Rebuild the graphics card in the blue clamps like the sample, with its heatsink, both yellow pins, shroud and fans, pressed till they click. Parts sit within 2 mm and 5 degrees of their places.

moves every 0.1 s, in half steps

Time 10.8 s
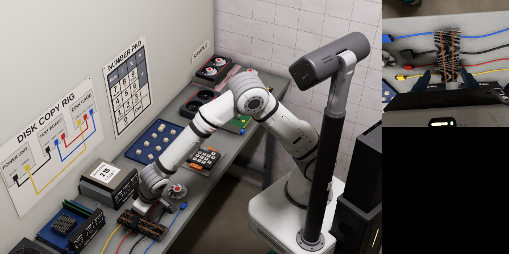C541 R442822506472595516451500413075e528708515

R498520482
R498532486500502503500
R498536496500502503494
R500528500500500500500
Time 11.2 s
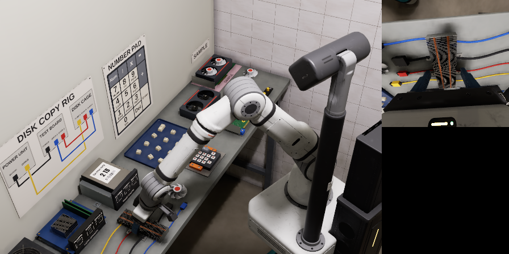C541 R442828503470594517449499414075e524710513

R500518500500500500491
R500510500500500500500
R500506500
R500504500
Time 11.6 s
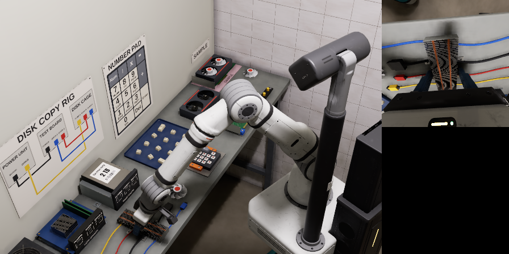C541 R442831503471594517449499414065e523712513

hold
R500500500500500500479
hold
hold
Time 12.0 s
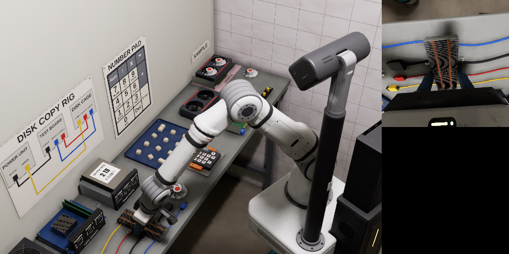C541 R442832503471594517449499414056e523712513

hold
hold
hold
R502482501
R503460502
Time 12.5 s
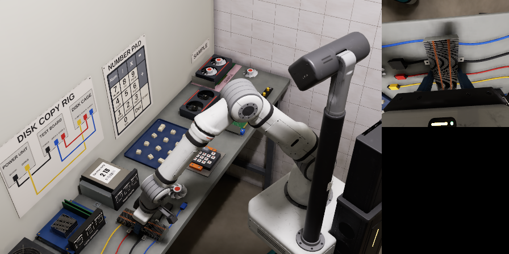C541 R442829503471594517449499414055e523711513

R509436511498504499500
R517422527498510499500
R533432553497516498500
R548452574495524496500
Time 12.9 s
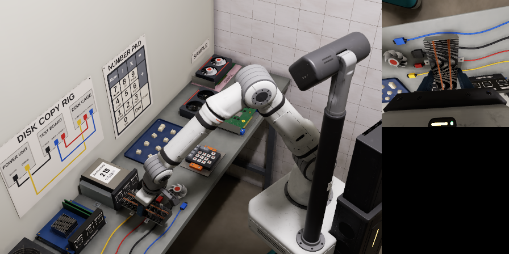C541 R446816509473595517443498418055e533704518

R557476585495528496500
R559492589495530496500
R559500592497530498500
R559500592498530496500
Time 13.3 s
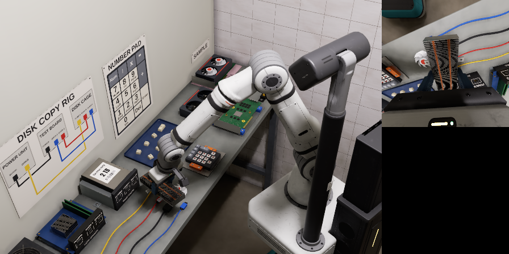C541 R460814531479596519425497434055e542698526

R560498591498530496500
R559498592498530496500
R559500592498530496500
R559500592498530496500
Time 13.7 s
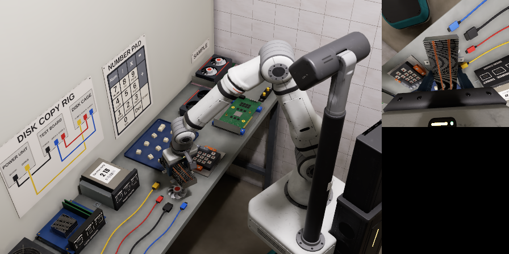C541 R474814551486597520412497452055e549695533

R559498592500530497500
R559498592501530496500
R560498591502530497500
R559498592501532498500
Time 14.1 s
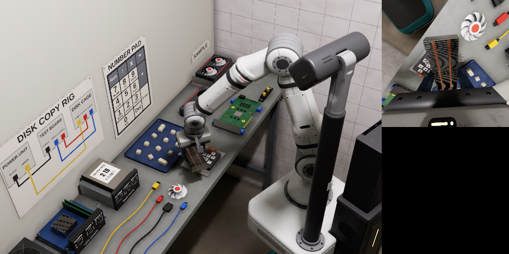C541 R485814568492597522404499470055e555693539

R559498592501530498500
R558498591502530497500
R558500591502530497500
R559500592504530498500
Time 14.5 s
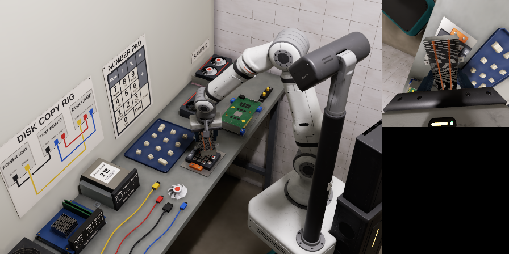C541 R500814590499597523400500496055e559692545

R558498594504530498500
R559498592505530496500
R559498592505530496500
R558498594506530499500
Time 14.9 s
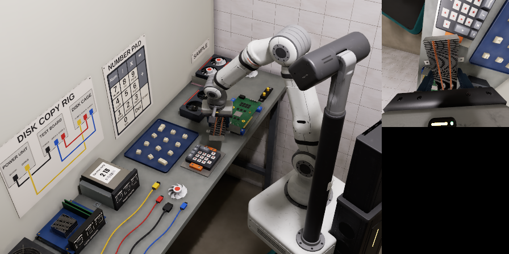C541 R513814610506597525402502518055e560693551

R558498594506530499500
R558500594507530497500
R556498593508530499500
R556500593508530499500
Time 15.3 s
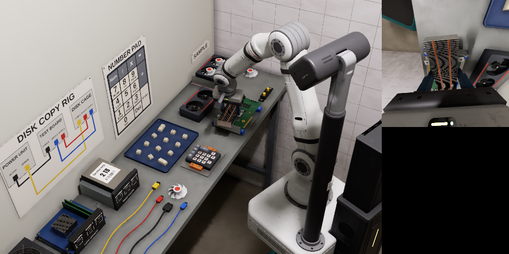C541 R526814630513595527408501540055e561695560

R552512582507526497500
R542526568506520499500
R524532542506512499500
R509532519503506500500
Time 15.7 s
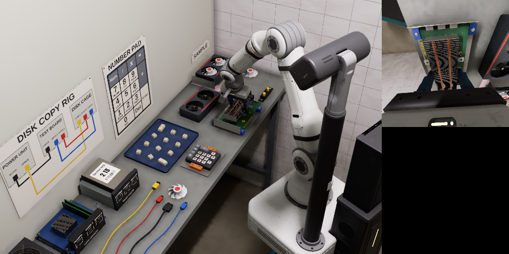C541 R534819642517594528414500552055e560699569

R499520504
R499508502
hold
hold
hold
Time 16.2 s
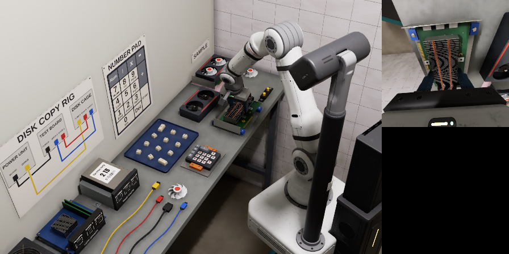C541 R534821642517594528415500552055e559700571

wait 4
R499500502
R496502505
R496502505
R498502503
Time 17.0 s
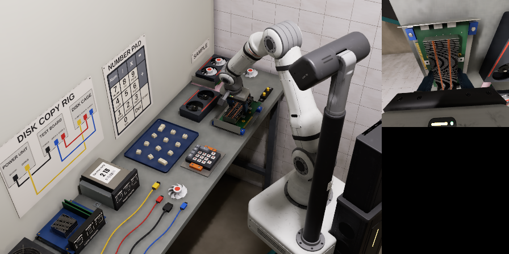C541 R533822643517594528415500552055e559700572

R500504500
R500508500
R500510500
R500510500
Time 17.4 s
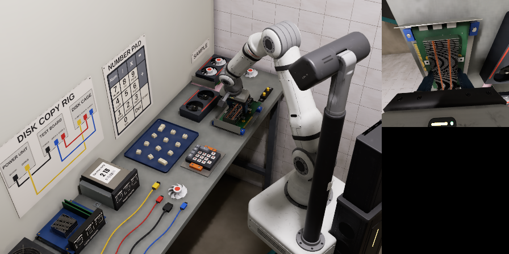C541 R533824643517594528415500552055e558701573

R501510498502502501500
R501510498
R500510500
R500512500
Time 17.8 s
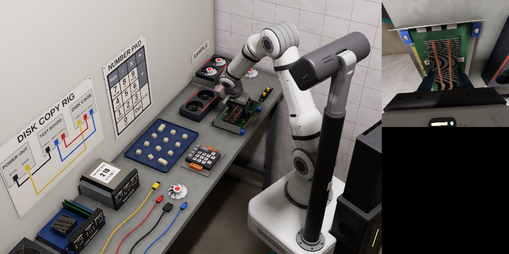C541 R533827643517594529415499553055e557702575

hold
hold
R500502500498500499513
hold
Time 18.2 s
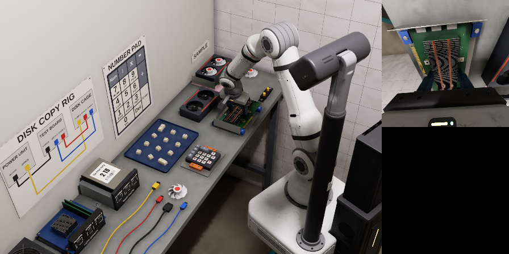C541 R533827643517594529415500553055e557702575

R500500500
hold
hold
R501500498
hold
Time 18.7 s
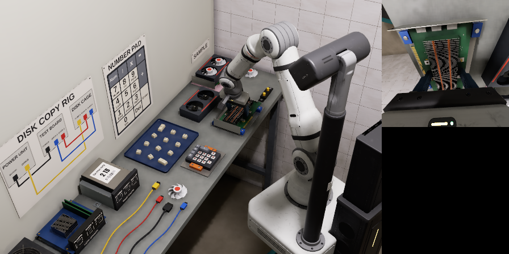C541 R533827643517594528415500553068e557702575

hold
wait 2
R500478500
R502458501500498500496
R509448511499488502500
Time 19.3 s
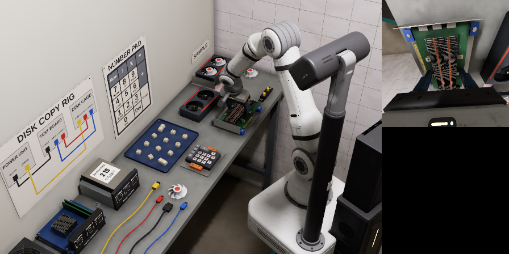C541 R533822643517594528415500552068e558701573

R521452522497476500490
R530468534494468501500
R533488536494464501495
R536502539496462502500
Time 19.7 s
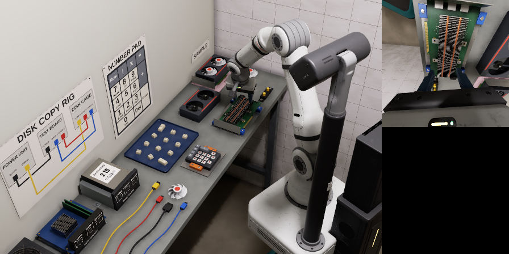C541 R539816649510595528405501532054e565698571

R536504539497462500494
R535502537497462500500
R535502537499462502495
R536502539499462502500
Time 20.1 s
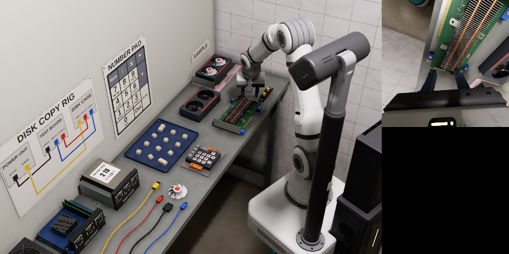C541 R547816658501596528400500504043e570699575

R536502539500460500495
R535504537502460501500
R535504537502462501494
R535502537503462502500
